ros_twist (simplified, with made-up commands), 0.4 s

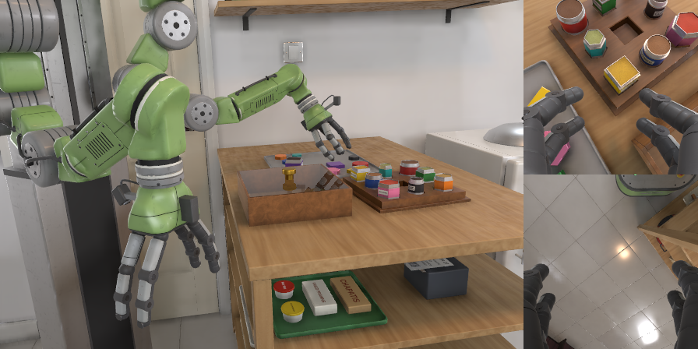R 451 -266 928, 0 0 -100, -1 100 0, 126, tips 18 -74 147, 18 74 147, -18 74 147, -18 -74 147. L 416 505 954, 58 4 -81, 8 -100 0, 59, tips 18 37 147, 18 -37 147, -18 -38 147, -18 38 147. Base. Camera 830 -648 1226, -49 83 -27, 87 50 -4

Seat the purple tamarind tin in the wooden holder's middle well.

right_twist: {linear: {x: 0.000, y: 0.000, z: 0.000}, angular: {x: 0.00, y: 0.00, z: 0.00}}
right_gripper: {position: 0.126}
right_thumb: {thumb_x: 0.000, thumb_y: 0.000, thumb_z: 0.000}
right_index: {index_x: 0.000, index_y: 0.000, index_z: 0.000}
right_middle: {middle_x: 0.000, middle_y: 0.000, middle_z: 0.000}
right_ring: {ring_x: 0.000, ring_y: 0.000, ring_z: 0.000}
left_twist: {linear: {x: -0.219, y: 0.044, z: -0.001}, angular: {x: -0.01, y: 0.01, z: 0.29}}
left_gripper: {position: 0.059}
left_thumb: {thumb_x: 0.000, thumb_y: 0.000, thumb_z: 0.000}
left_index: {index_x: 0.000, index_y: 0.000, index_z: 0.000}
left_middle: {middle_x: 0.000, middle_y: 0.000, middle_z: 0.000}
left_ring: {ring_x: 0.000, ring_y: 0.000, ring_z: 0.000}
cmd_vel: {linear: {x: 0.000, y: 0.000}, angular: {z: 0.000}}
